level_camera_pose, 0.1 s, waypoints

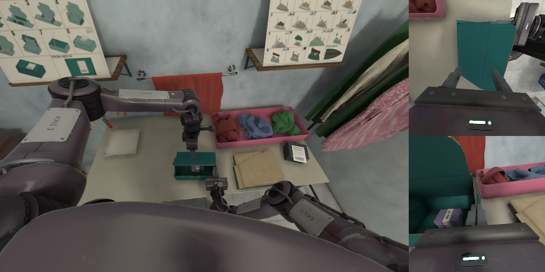R 62 747 290, -1 26 97, 100 -1 2, 2. L -53 600 340, 0 100 -6, 0 -6 -100, 73. Base. Head 10 55. Camera 862, 0 82 57, 100 0 0
R515687323499526597600499502002 L487650335500600494500494400073 B500500500 E500500

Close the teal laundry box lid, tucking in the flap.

R515687323499527596600500501000 L487655330500600495501495400073 E495500
